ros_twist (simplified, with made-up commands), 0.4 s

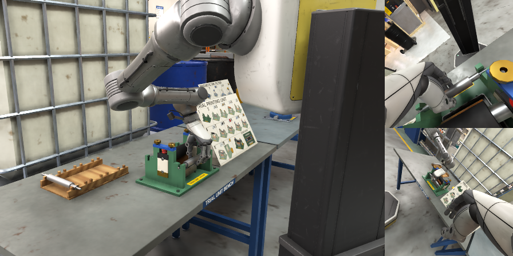R 408 -454 347, 0 0 -100, 57 82 0, 32, tips 15 26 134, 26 74 136, 7 75 136, -11 43 71. L 528 27 91, 18 11 -98, 82 52 21, 22, tips 15 -31 134, 25 -69 136, 7 -69 136, -11 -47 60. Base. Camera -534 568 539, 86 -43 -26, -44 -90 2

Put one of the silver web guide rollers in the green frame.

right_twist: {linear: {x: 0.000, y: 0.000, z: 0.000}, angular: {x: 0.00, y: 0.00, z: 0.00}}
right_gripper: {position: 0.032}
right_thumb: {thumb_x: 0.000, thumb_y: 0.000, thumb_z: 0.000}
right_index: {index_x: 0.000, index_y: 0.000, index_z: 0.000}
right_middle: {middle_x: 0.000, middle_y: 0.000, middle_z: 0.000}
right_ring: {ring_x: 0.000, ring_y: 0.000, ring_z: 0.000}
left_twist: {linear: {x: 0.000, y: 0.000, z: 0.000}, angular: {x: 0.00, y: 0.00, z: 0.00}}
left_gripper: {position: 0.035}
left_thumb: {thumb_x: -0.002, thumb_y: 0.013, thumb_z: 0.002}
left_index: {index_x: 0.000, index_y: -0.014, index_z: -0.001}
left_middle: {middle_x: 0.000, middle_y: -0.014, middle_z: -0.001}
left_ring: {ring_x: 0.000, ring_y: 0.003, ring_z: 0.015}
cmd_vel: {linear: {x: 0.000, y: 0.000}, angular: {z: 0.000}}
